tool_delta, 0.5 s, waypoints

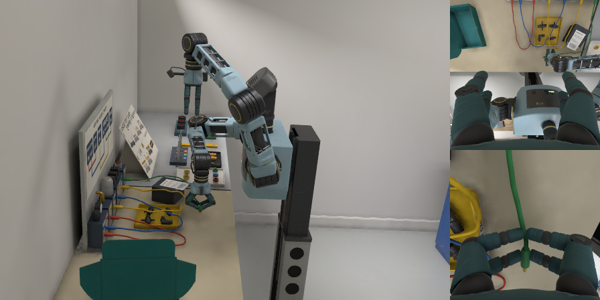R -44 992 1903, 0 100 0, 99 0 10, 0, tips 19 -8 108, 19 8 108, -19 12 107, -19 -11 107. L -84 488 1715, 0 100 0, -3 0 100, 112, tips 19 66 131, 19 -66 131, -19 -66 131, -19 66 131. Base. Camera 1032, 2 35 94, 100 -6 0

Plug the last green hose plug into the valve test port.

R557413415500501583500t500516483i500477473m500476475r500522476 L500500500500500500500 B500500500
